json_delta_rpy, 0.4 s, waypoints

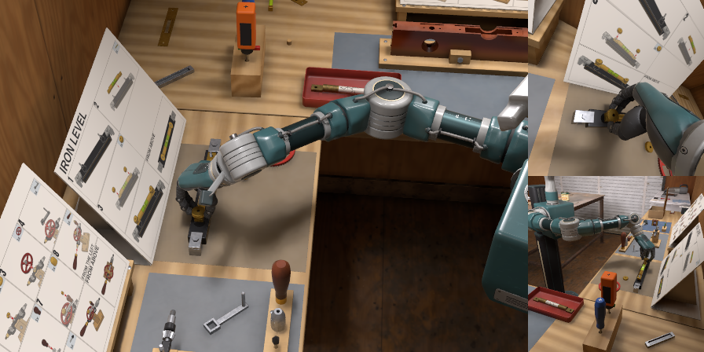R 686 132 60, 0 0 -100, 100 -6 0, 21, tips 12 28 124, 24 64 125, 7 63 125, -10 40 59, -21 40 53. Base. Camera 29 1102 1426, 31 -60 -74, -89 -45 -1

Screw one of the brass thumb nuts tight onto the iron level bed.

{"arm": {"position": {"x": 0.2, "y": 0.6, "z": 0.1}, "rotation": {"roll": -0.2, "pitch": -0.1, "yaw": 27.8}, "grip": 0.27, "thumb": {"thumb_x": 1.1, "thumb_y": -2.3, "thumb_z": -0.5}, "index": {"index_x": 0.1, "index_y": 4.5, "index_z": 0.1}, "middle": {"middle_x": -0.2, "middle_y": 3.2, "middle_z": -0.3}, "ring": {"ring_x": -0.2, "ring_y": 0.2, "ring_z": 0.3}, "little": {"little_x": 0.2, "little_y": 0.0, "little_z": 1.3}}, "base": {"forward": -0.1, "left": 0.1, "turn_left": 0.0}}
